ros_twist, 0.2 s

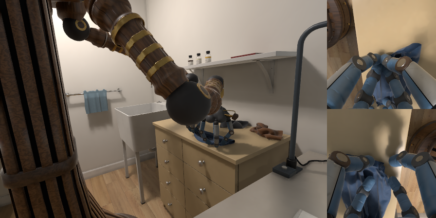R 594 -230 170, 0 0 -100, -71 71 0, 46, tips 0 -33 179, 33 0 179, 0 33 179, -33 0 179. L 606 -41 191, 0 0 -100, 71 70 0, 0, tips 0 8 181, 10 -2 181, -2 -9 183, -14 -2 181. Base. Camera 0 -781 494, 48 86 -18, 86 -50 -7

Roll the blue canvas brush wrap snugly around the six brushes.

right_twist: {linear: {x: 0.001, y: -0.003, z: -0.021}, angular: {x: 0.00, y: 0.00, z: 0.00}}
right_gripper: {position: 0.046}
right_thumb: {thumb_x: 0.000, thumb_y: 0.000, thumb_z: 0.000}
right_index: {index_x: 0.000, index_y: 0.000, index_z: 0.000}
right_middle: {middle_x: 0.000, middle_y: 0.000, middle_z: 0.000}
right_ring: {ring_x: 0.000, ring_y: 0.000, ring_z: 0.000}
left_twist: {linear: {x: 0.000, y: -0.006, z: -0.011}, angular: {x: 0.00, y: 0.00, z: 0.00}}
left_gripper: {position: 0.000}
left_thumb: {thumb_x: 0.000, thumb_y: 0.000, thumb_z: 0.000}
left_index: {index_x: 0.000, index_y: 0.000, index_z: 0.000}
left_middle: {middle_x: 0.000, middle_y: 0.000, middle_z: 0.000}
left_ring: {ring_x: 0.000, ring_y: 0.000, ring_z: 0.000}
cmd_vel: {linear: {x: 0.000, y: 0.000}, angular: {z: 0.00}}
